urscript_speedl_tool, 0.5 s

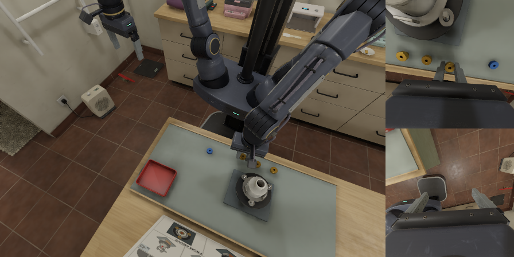R -242 382 579, 0 100 0, -82 0 57, 110. L 176 615 263, 0 100 0, -95 0 31, 22. Base. Camera 662, -2 84 53, 100 2 0

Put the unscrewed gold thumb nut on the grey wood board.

speedl(in_tool([0.000, 0.000, 0.000, 0.00, 0.00, 0.00]), a=5) # right
rq_move(0) # right
speedl(in_tool([-0.002, 0.001, 0.026, 0.00, 0.00, 0.13]), a=5) # left
rq_move(171) # left
set_base([0.000, 0.000, 0.000])
